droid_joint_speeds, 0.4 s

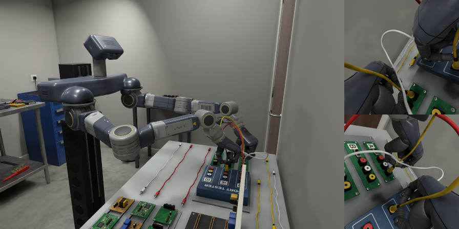R joints 19 85 -77 58 73 -62 9, 674 -57 71, 0 0 -100, 86 50 0, 0, tips 18 36 106, 19 53 108, 7 45 63, -10 43 56, -22 42 51. L joints 5 86 -72 31 76 -59 -7, 737 48 60, 0 0 -100, -86 50 0, 0, tips 17 -37 106, 19 -53 108, 7 -45 63, -10 -42 56, -22 -42 51. Torso joints 495. Base. Camera 742 -922 508, -33 91 -26, 94 34 0

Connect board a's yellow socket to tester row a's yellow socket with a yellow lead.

[0.01, 0.01, 0.00, 0.01, 0.00, -0.01, 0.01, 1.00, 0.000, 0.000, 0.000, 0.001, -0.004, -0.001, 0.000, 0.000, 0.000, 0.000, 0.000, 0.000, 0.000, 0.000, 0.000, 0.01, 0.00, 0.00, 0.03, -0.01, 0.00, 0.02, 1.00, -0.001, -0.003, 0.001, 0.001, 0.004, 0.000, 0.000, 0.000, 0.000, 0.000, 0.000, 0.000, 0.000, 0.000, 0.000, 0.002, 0.000, 0.000, 0.000]
